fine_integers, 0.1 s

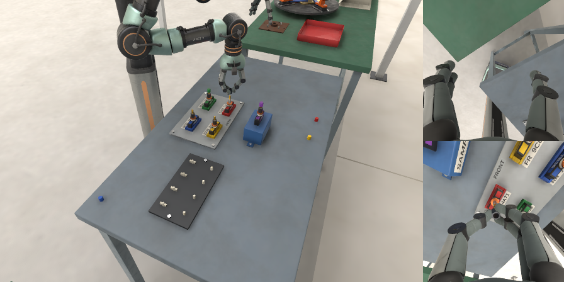R 215 -254 932, 0 -1 -100, -99 13 0, 2, tips 0 -10 145, 12 10 146, -12 8 146. L 509 258 994, 0 0 -100, 31 -95 0, 126, tips 0 75 145, 12 -74 147, -12 -74 147. Base. Camera -38 -1091 1512, 15 70 -70, 98 -21 0
21522,-25448,93185,20729,-23586,122,184,0,-974,14515,1152,1017,14649,-1152,824,14636,50910,25840,99443,31009,5000,55,12610,0,7512,14546,1152,-7407,14654,-1152,-7407,14654,0,0,0

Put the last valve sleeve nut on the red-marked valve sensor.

21413,-25431,91916,20720,-23595,129,43,0,-224,14190,1151,318,14352,-1152,244,14417,50920,25833,99436,31015,5001,49,12610,0,7516,14544,1152,-7410,14652,-1151,-7409,14652,-5,-1,-2
